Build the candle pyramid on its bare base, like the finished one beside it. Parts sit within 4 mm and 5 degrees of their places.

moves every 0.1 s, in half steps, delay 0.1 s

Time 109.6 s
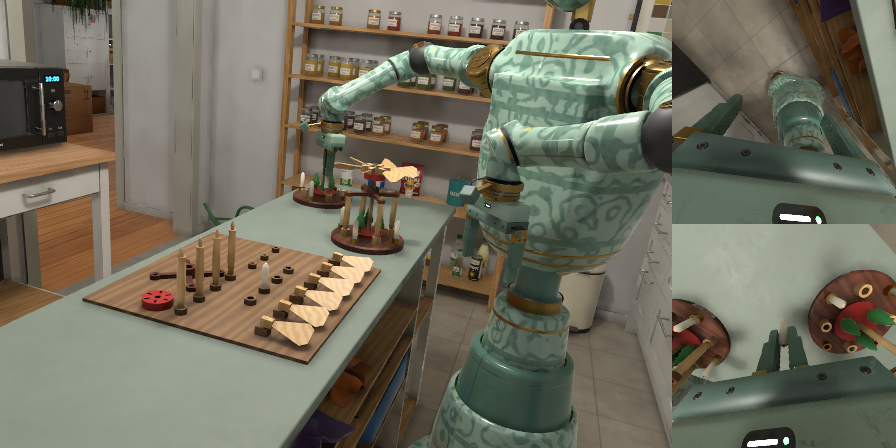C517 R504594668500600499459500591012e565501673 L576586483500600500462500592110e608514420

R552530597
R552530593
R548532585
R536530567
R522526544
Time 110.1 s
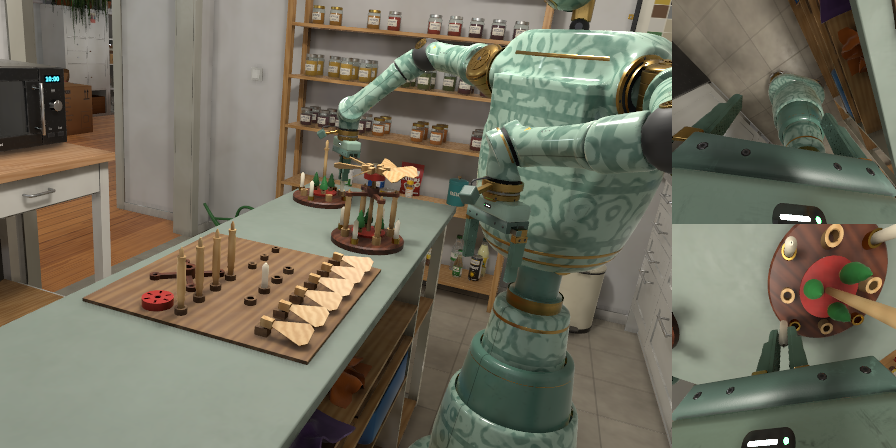C517 R516602692500600499459500591012e568498674 L576586483500600500462500592110e608514420

R511518520
hold
R502500501
hold
hold
hold
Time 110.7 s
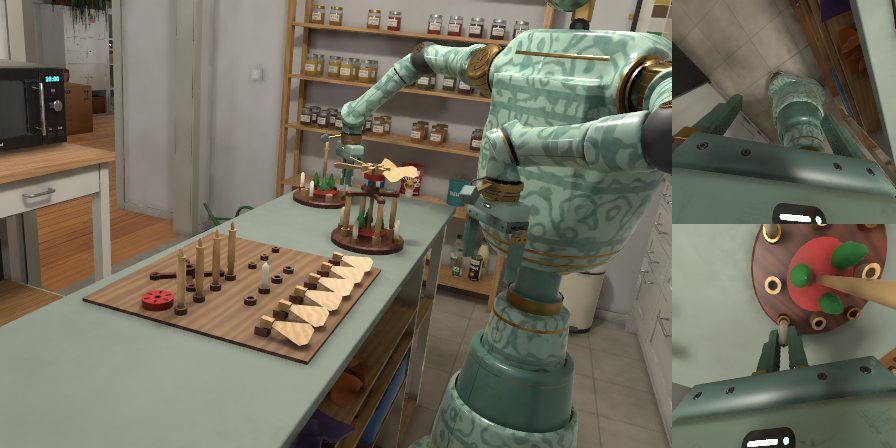C517 R519606696500600500459500591012e567501674 L576586483500600500462500592110e608514420

hold
R501500496
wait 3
R500500500
R499504502
R499506502
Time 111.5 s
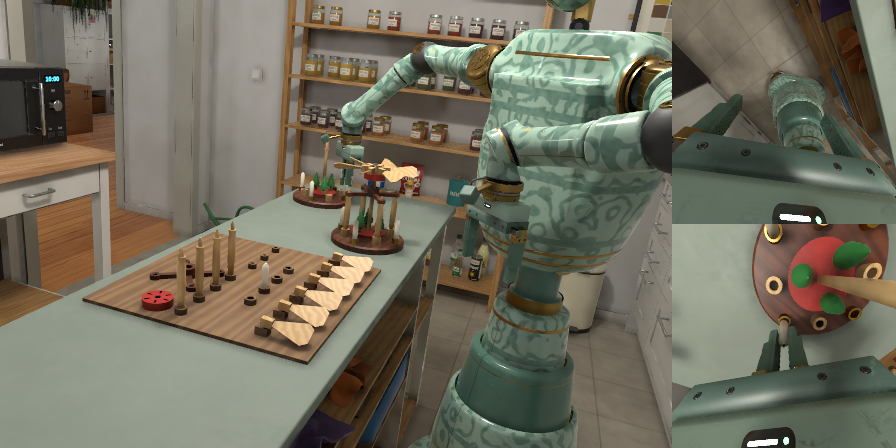C517 R519606695500600500459500591012e567501674 L576586483500600500462500592110e608514420

R500508500498500499500
R501510498
R501510498
R502510501
R502510501
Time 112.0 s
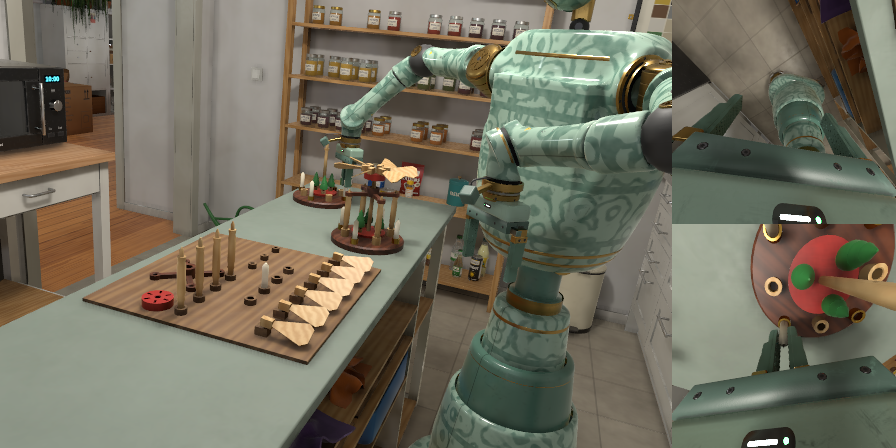C517 R518608695500600499459501591012e566503673 L576586483500600500462500592110e608514420

R500510500
R500508500
R500506500
hold
hold
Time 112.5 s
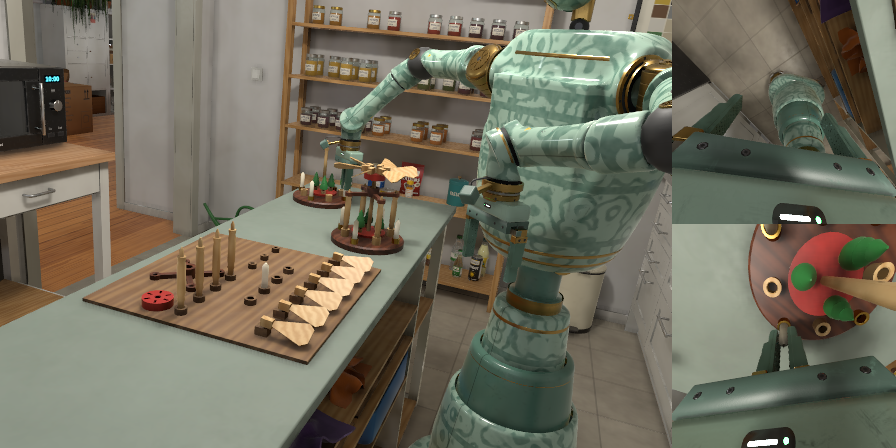C517 R518610695500600499459501591012e565505673 L576586483500600500462500592110e608514420

R500500500500500500508
hold
hold
hold
R501496498
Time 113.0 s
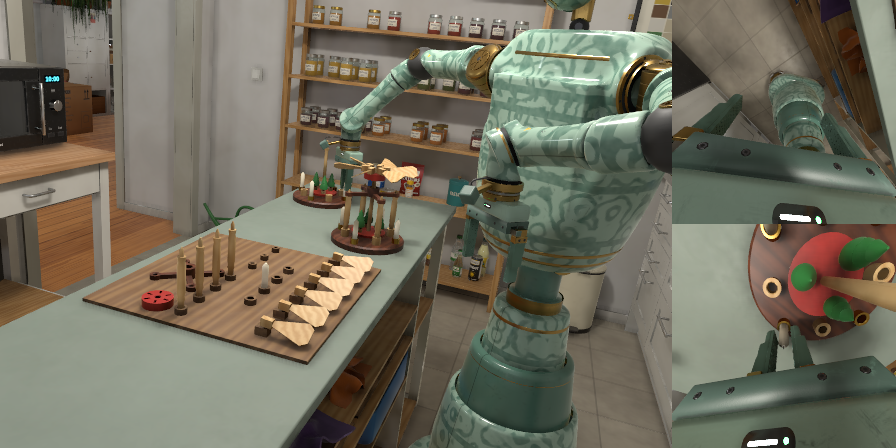C517 R518611695500600499459501591020e565505673 L576586483500600500462500592110e608514420

R501486498
R502472501
R502454501
R499442496
R488442478
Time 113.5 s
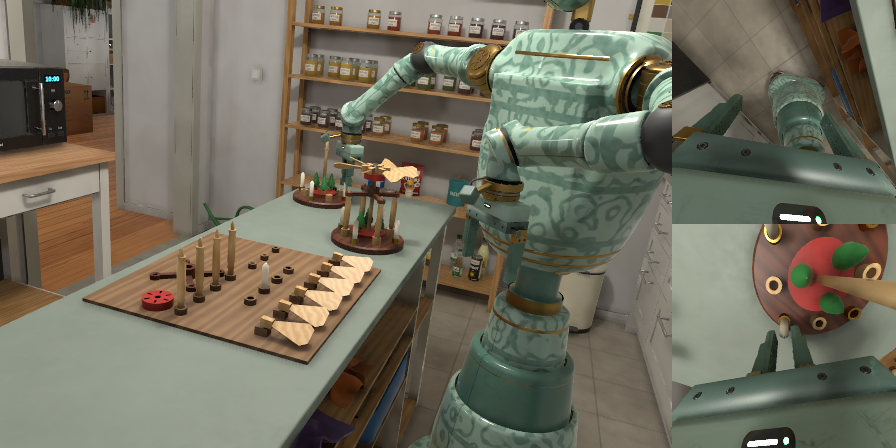C517 R518604695500600499459501591020e567501674 L576586483500600500462500592110e607514420

R475452457
R462464430
R453472413e498504499
R445480404
R444486402
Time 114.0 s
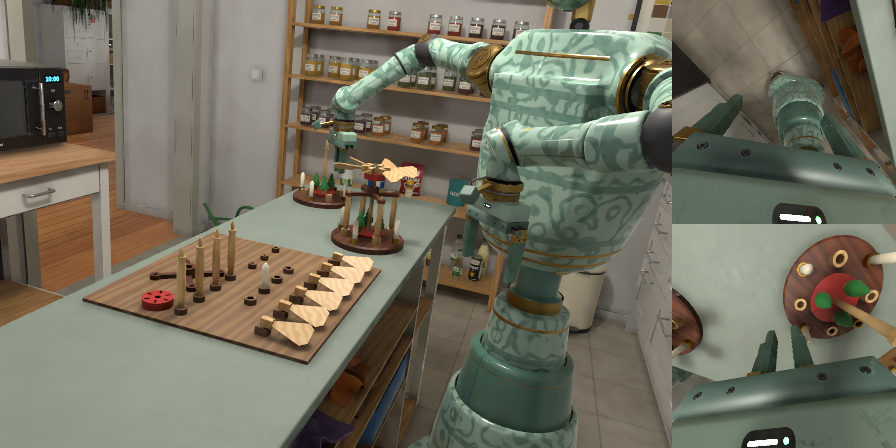C517 R510593680500600499459501591020e569495674 L576586483500600500462500592110e608514420

R444494400
R444496400
R447496398500500500500
R449496397
R454496396
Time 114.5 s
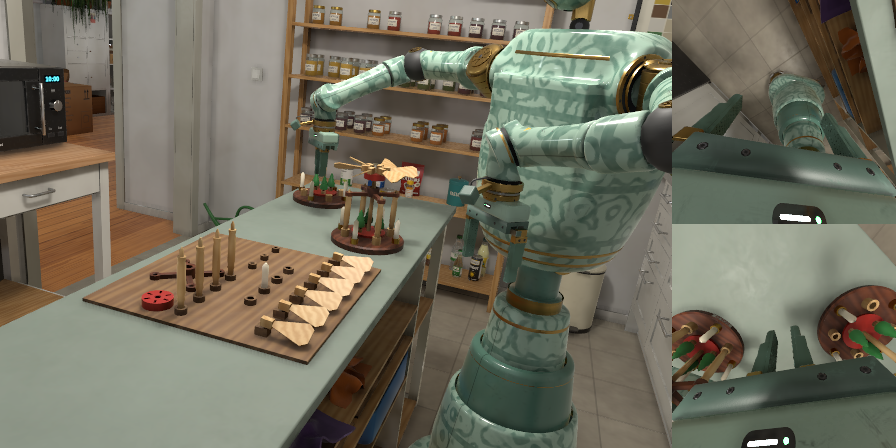C517 R495591654501600499458501591020e561506671 L576586483500600500462500592110e608514420

R458496396
R461494392
R466494392499500502503
R473494389
R479494389
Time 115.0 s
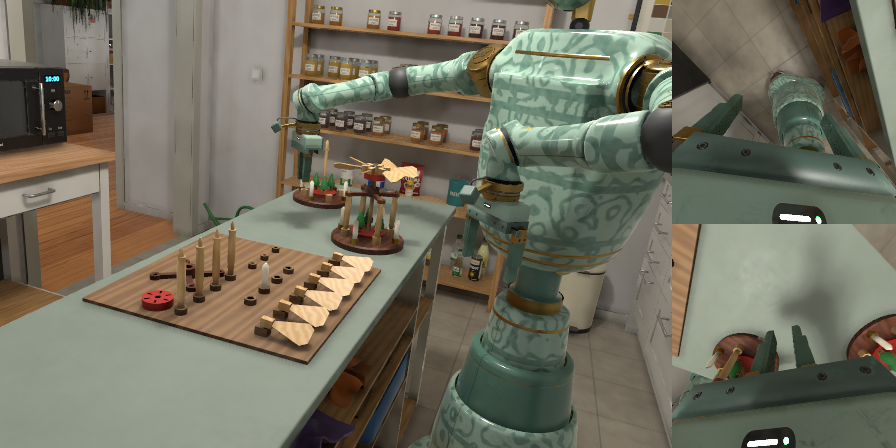C517 R485590626500600499459501591023e549519662 L576586483500600500462500592110e608514420

R486492387
R490492388e454520444
R497492386
R501490385499500502503
R505492387
